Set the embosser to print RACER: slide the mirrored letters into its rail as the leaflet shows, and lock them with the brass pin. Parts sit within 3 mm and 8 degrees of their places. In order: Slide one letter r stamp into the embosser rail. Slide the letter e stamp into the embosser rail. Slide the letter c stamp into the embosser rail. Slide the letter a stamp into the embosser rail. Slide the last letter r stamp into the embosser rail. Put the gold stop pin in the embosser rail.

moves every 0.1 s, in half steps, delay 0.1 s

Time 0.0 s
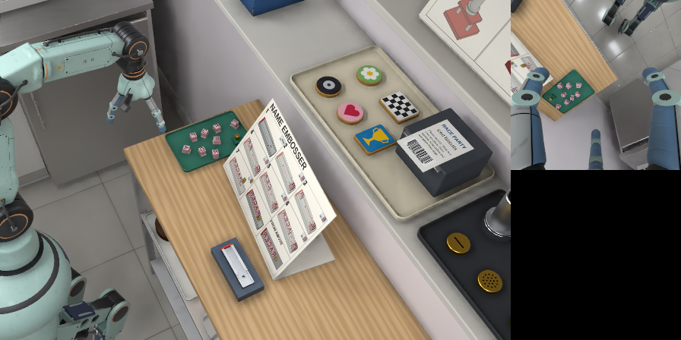C554 R439813519500600500423500563142t500418647i571541647m429541647e375736463

hold
B505498504
B518495514
B533491525
B543488532
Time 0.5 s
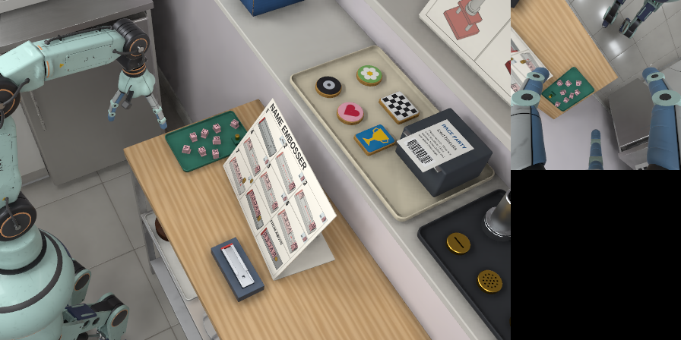C554 R440812523500600500421500561142t500418647i571541647m429541647e377736464

B545488534
B539490529
B524494518
hold
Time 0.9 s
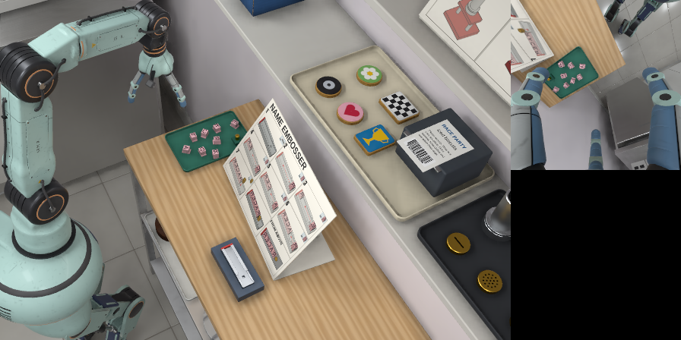C554 R450813542500600500416500554142t500418647i571541647m429541647e391736477

hold
hold
hold
hold
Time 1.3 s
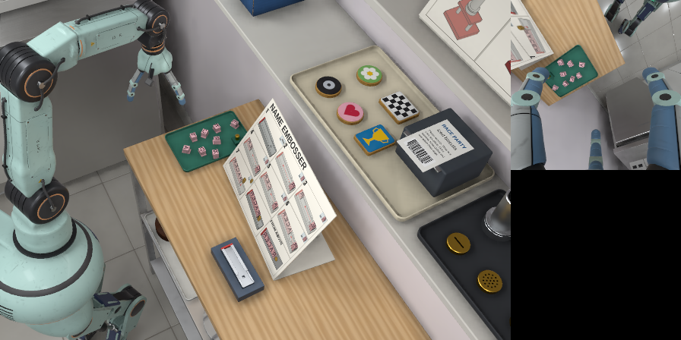C554 R449813542500600500415500553142t500418647i571541647m429541647e392736478

hold
hold
hold
hold
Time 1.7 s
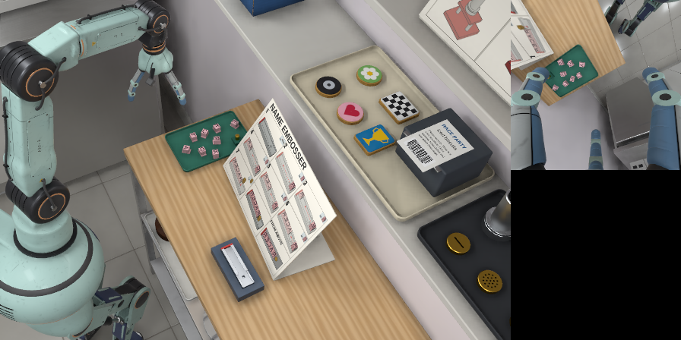C554 R449813542500600500415500553142t500418647i571541647m429541647e392736478

R507500501500502500500t500503500i497498500m503498500
R516500504500506500500t500512500i490494500m510494500
R525508509500512500500i490494500m510494500
R537516511500516500500t500510499i491495499m509495499
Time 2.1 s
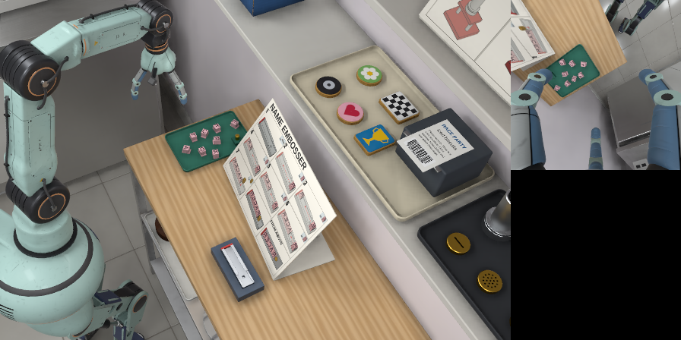C554 R452813543500600500417500556132t500426647i564537647m436537647e393737479

R544524513500518500500t500507499i491495499m509495499
R545532514500520500500t500506500i490495500m510495500
R544536513500522500500t500505500i489494500m511494500
R541538513500520500500t500506500i489494500m511494500
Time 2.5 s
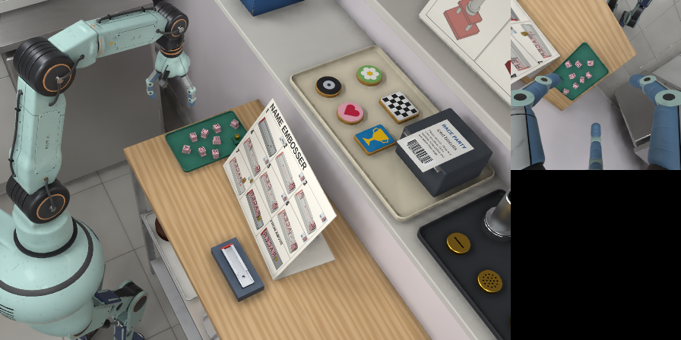C554 R461819546499600500426500567108t500435646i553531647m447531647e400739485

R538542513501520499500t500507500i490494500m510494500
R537544511500522497500t500508500i490494500m510494500
R535544510500522497500t500509500i490494500m510494500
R532546510500520500500t500509500i490494500m510494500
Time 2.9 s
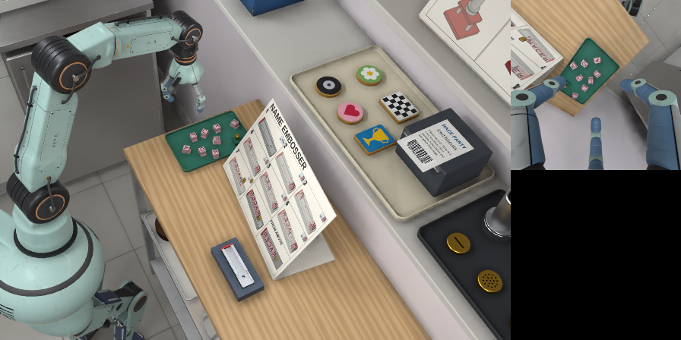C554 R469828548500600500438500578084t500444646i540524647m460524647e407743491

R531548509500520500500t500509500i490494500m510494500
R531550509501522499500t500512500i490494500m510494500
R530548510501522499500t500512500i490494500m510494500
R528548509500522500500t500512500i490494500m510494500
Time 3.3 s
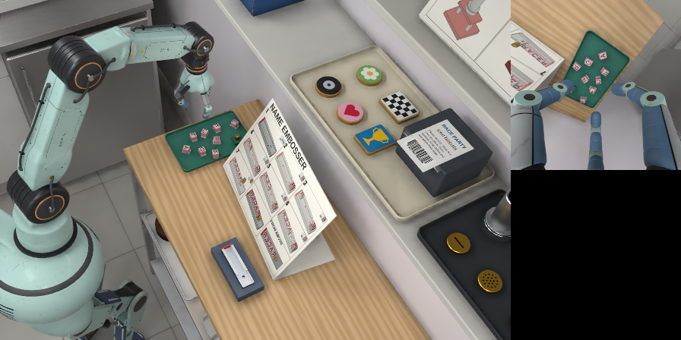C554 R476839550500600500451500587057t500457646i529517647m471517647e414747496

R528552509500520500500t500512500i496497500m504497500
R527552507501520499500t500512500i495497500m505497500
R525550509501522499500t500511500
R525552509500522500500t500505498i490495496m510495496
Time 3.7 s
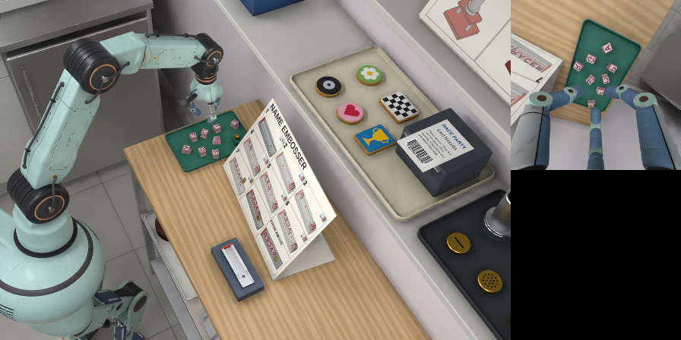C554 R482850552500600500466500594036t500472647i522512647m478512647e420753500

R524552507500520500500t500504500i499499500m501499500
R524552507501520499500t500506498i492496497m508496497
R520548506501520499500t500513495i487492493m514492493
R517542506500518500500t500501500i499500500m501500500
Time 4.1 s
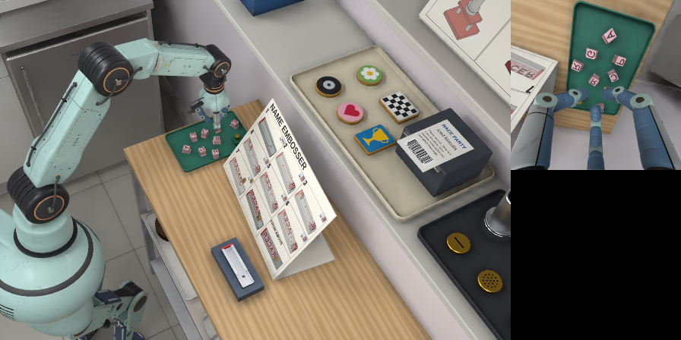C554 R487861554500600500481500598021t500479645i515509645m485509645e427759504

R511530503500512500500t500496502i507504503m493504503
R507522501500508497500t500493504
hold
R499502501500500500500
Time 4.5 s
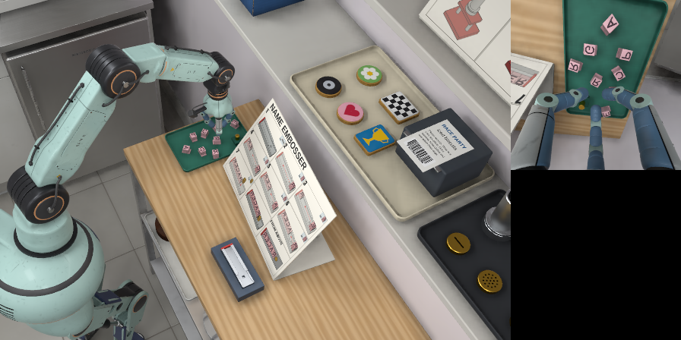C554 R490867555500600500489500599026t500478646i518510646m483510646e430763507

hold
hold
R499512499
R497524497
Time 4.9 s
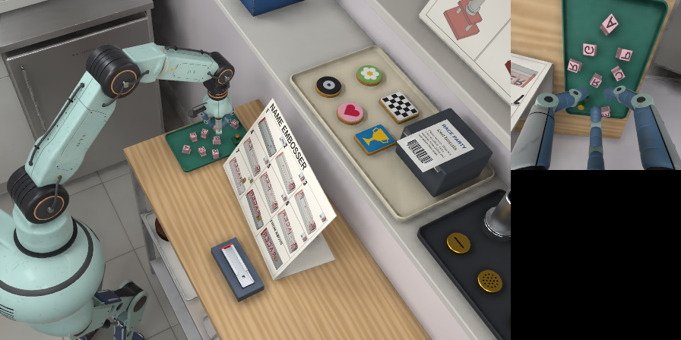C554 R490867555500600500489500599028t500477647i519511646m481511646e430763507

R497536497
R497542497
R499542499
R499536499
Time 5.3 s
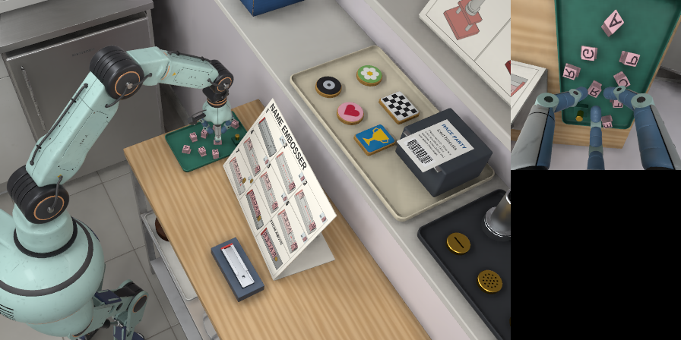C554 R489875554500600500489500599028t500477647i519511646m481511646e432765508

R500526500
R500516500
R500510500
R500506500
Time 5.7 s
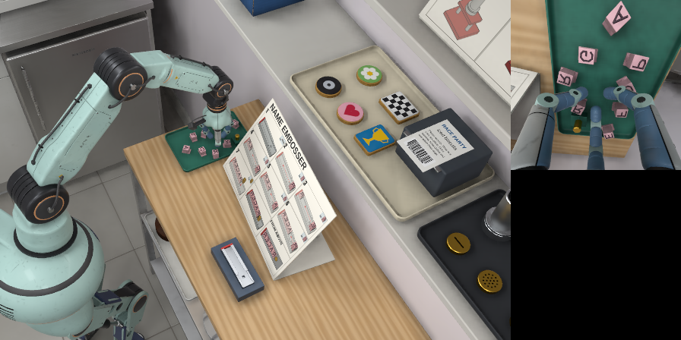C554 R489881554500600500489500599028t500477647i519511646m481511646e433768510

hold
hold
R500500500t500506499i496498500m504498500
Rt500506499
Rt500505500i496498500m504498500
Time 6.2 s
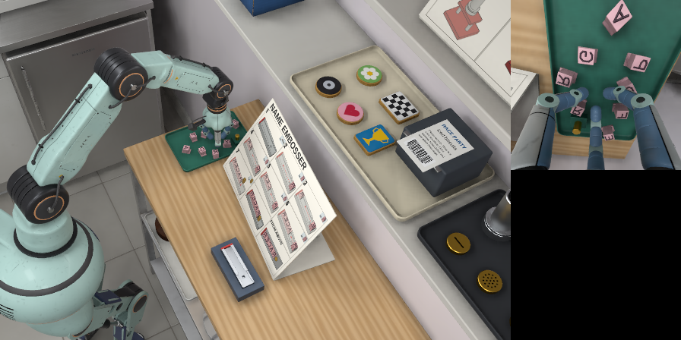C554 R489881554500600500489500599024t500480646i518510646m483510646e433768510

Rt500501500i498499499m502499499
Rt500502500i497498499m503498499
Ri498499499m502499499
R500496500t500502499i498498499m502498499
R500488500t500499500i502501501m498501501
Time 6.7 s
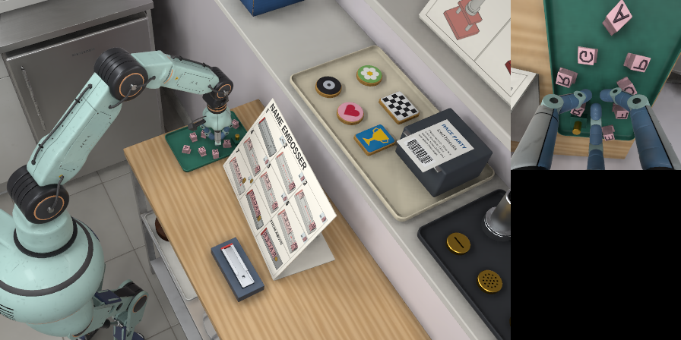C554 R489881554500600500489500599015t500485646i513508645m487508645e434768510

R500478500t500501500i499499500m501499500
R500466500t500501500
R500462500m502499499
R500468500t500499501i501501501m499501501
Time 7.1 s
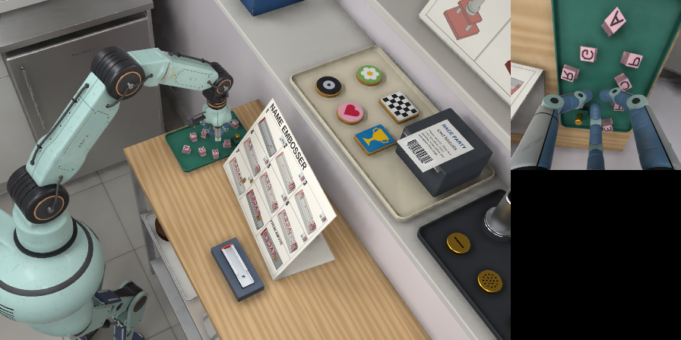C554 R489875554500600500489500599014t500485646i513507645m487507646e432766509

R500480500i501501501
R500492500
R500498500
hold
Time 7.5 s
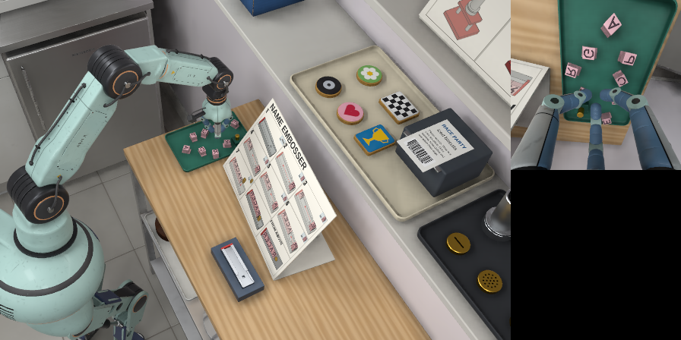C554 R489872554500600500489500599016t500484647i514508646m486508646e431764507

hold
R504500499500518500500t500491500i508504500m493504500
R511500497500538500500
R520502494500562500500
R525504492500584500500m497502500
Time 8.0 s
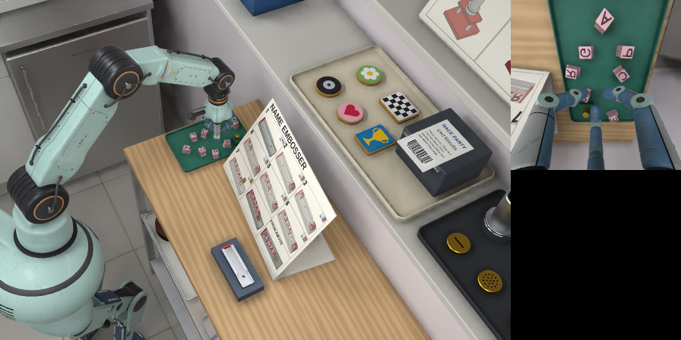C554 R491872554500600500509500600029t500477647i519511646m481511646e431764507

R527508490500594500500
R527510493500592500500
R520510494500572500500
R513508496500548500500
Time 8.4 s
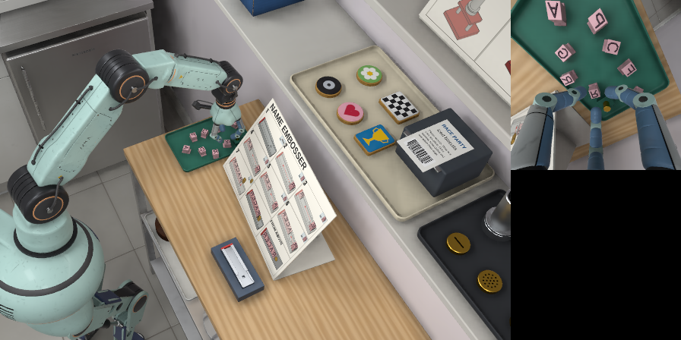C554 R496873552500600500568500573033t500475647i521512646m479512646e435767507

R506504497501524499500
R501500499501508499500
hold
R500500500
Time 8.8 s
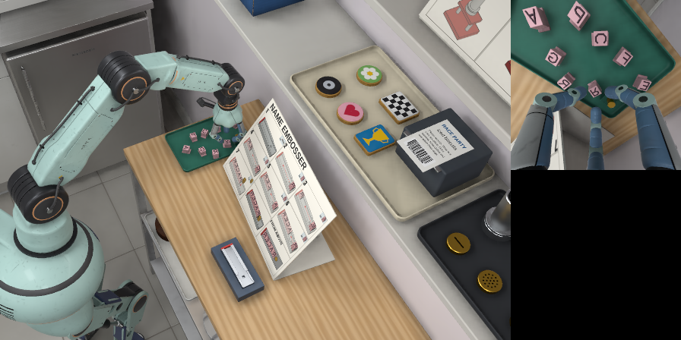C554 R497874551500600500580500561033t500475647i521512646m479512646e436768507

R500502500
R501512499499498501500
R501522496499496501500
R501526496
R501524499t500501500i499500500
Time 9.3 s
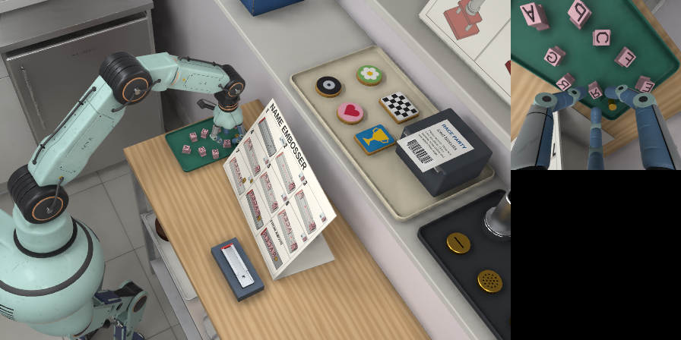C554 R497876551500600500579500562033t500475647i521512646m479512646e437769508

R500518500t500504499i497498499m503498499
R500512500t500503500i497499500m502498500
R500506500t500503499i497498499m503498499
Rt500500501i499500501m501499501
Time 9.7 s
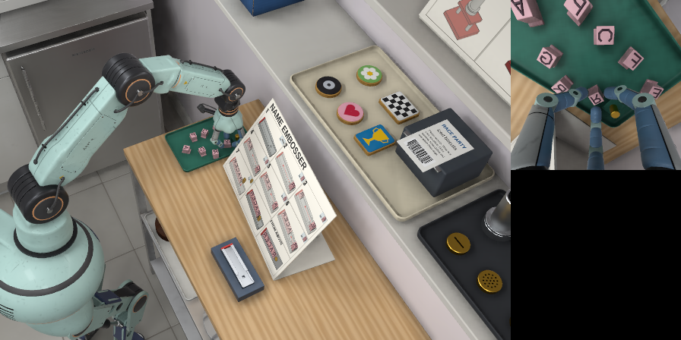C554 R498881551500600500578500562029t500478646i519511646m481511646e438771508

Rt500503499i498499499m503499499
Rt500504501i497499501m503499501
Rt500505500i496498500m504498500
hold
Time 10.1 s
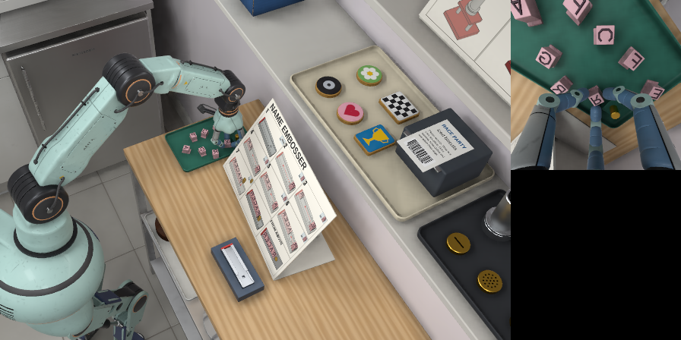C554 R498881551500600500578500562024t500481646i517510646m483510646e438771508

Rt500502499i498498499m503498499
Rt500503498i497498498m503498498
hold
R500494500
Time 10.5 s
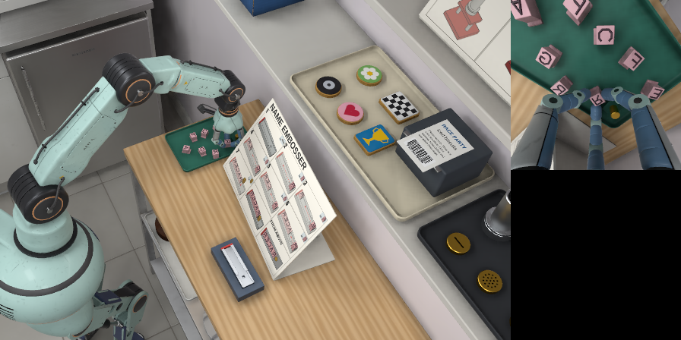C554 R498881551500600500578500562020t500483647i516509646m485509647e438771508

R500484500t500502499i498499499
R500470500
R500462500
R500464500
